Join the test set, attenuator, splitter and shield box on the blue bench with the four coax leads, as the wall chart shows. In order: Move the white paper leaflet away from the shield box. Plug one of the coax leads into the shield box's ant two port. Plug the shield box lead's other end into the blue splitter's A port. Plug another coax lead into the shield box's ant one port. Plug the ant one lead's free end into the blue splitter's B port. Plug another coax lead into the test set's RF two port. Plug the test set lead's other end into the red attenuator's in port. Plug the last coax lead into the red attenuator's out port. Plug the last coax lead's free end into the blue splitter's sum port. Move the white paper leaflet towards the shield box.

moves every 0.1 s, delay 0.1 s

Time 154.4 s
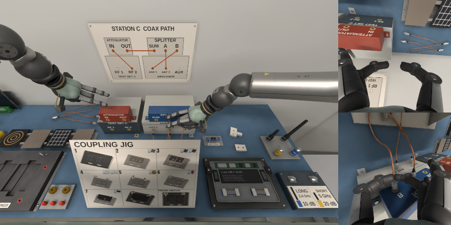C548 R519632345444583501417444496000t500490630i523579645m500505632r477579645e617542304 L410603360500593537400500500022t500521629i523399631m500481630r477398629e369527273 E500549

R503494512
R503494514503502501500
hold
hold
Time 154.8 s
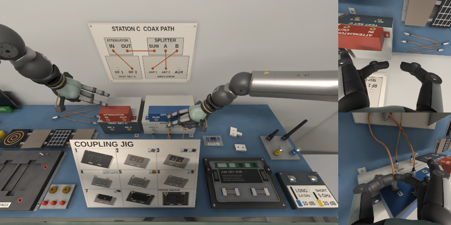C548 R519632346444583501417444496000t500490630i523578645m500506632r477578645e617542305 L410603360500593537400500500022t500521629i523399631m500481630r477398629e369527274 E500549

hold
hold
R502496506
R502497503
R501498500502501500500
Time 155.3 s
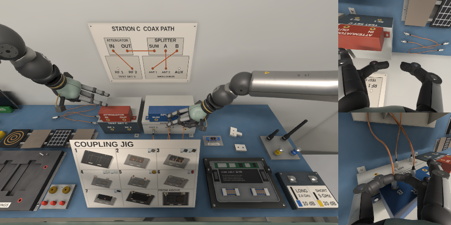C548 R519632346444583502417444496000t500490630i523578645m500506632r477578646e617542304 L410603360500593537400500500022t500521629i523399631m500481630r477398629e369527273 E500549

R501498497
Re500497499
R501498497
hold
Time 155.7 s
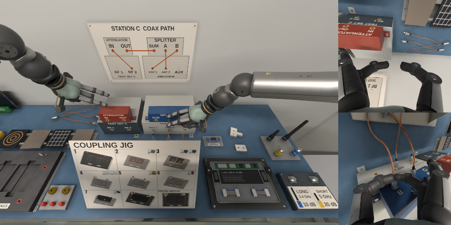C549 R519632345444583503417444496000t500490630i523578645m500506632r477578646e618541303 L410603360500593537400500500022t500521629i523399631m500481630r477398629e369527272 E500549

hold
Ri500500499m500467468r500500499 L520498497498495500500
R501499497t500516487i500507496m500476478r500507496 L540498496495488500500
Rt500501496i500514492m500495492r500514492 L551499497494485500500
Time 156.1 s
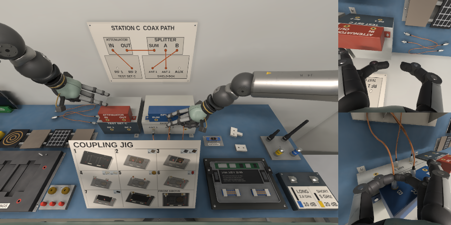C549 R519631345444583503417444496000t500490630i523578645m500506632r477577646e618541303 L413603359499593536400500497022t500521629i523399631m500481630r477398629e371526274 E500549

R502499496t500491499i500519489m500511498r500519489 L551499497494485499500e539479540
R501498495t500489500i500516489m500514499r500516489 L543499496494487499500
R501495495t500488501i500512490m500515500r500512491 L532498496496490499500
R500482494500499500500t500494500i500505495m500508501r500508494 L517499497498495499500
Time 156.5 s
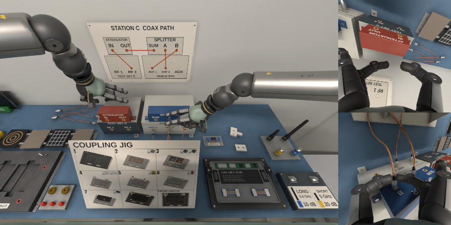C549 R519631344444583503417444496010t500484629i523596635m500512630r477595635e618541302 L433603358493596527403500476022t500521629i523399631m500481630r477398629e385517290 E500549

R499470493501496499500t500498500i500505495m500502501 L504500499
R498471494502490497500
R498478497502484495500m500499500 L499499499500500500500
R499481501503476493500e472473514
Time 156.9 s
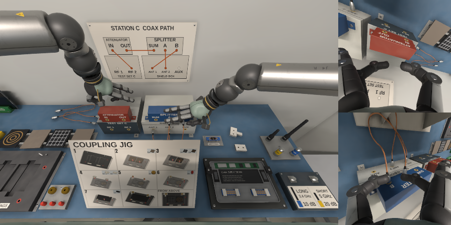C549 R519622342445584501417445489023t500479629i523597634m500520631r477602630e619536301 L437603358492597525404500471022t500521629i523399631m500481630r477398629e389516294 E500549

R499482504504469491500r500502498
R497483509506466491500
R496487513507465491500
R496491517508465492500
